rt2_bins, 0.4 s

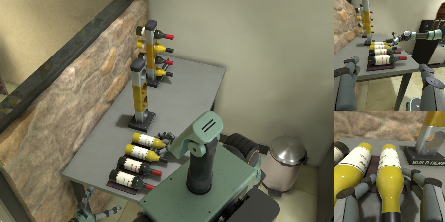R 576 -306 33, 85 35 -40, 42 -90 11, 54, tips 0 -36 145, 12 35 146, -12 35 146. L 442 107 134, 19 -96 -19, -98 -20 1, 126, tips 0 75 145, 12 -74 147, -12 -74 147. Base. Camera -246 413 1327, 51 -50 -70, -70 -72 0

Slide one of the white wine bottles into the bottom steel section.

0 128 128 128 128 128 128 161 128 127 128 128 130 128 128 124 128 128 128 128 128 128 128 0 128 128 128 128 128 128 128 128 128 128 128 128
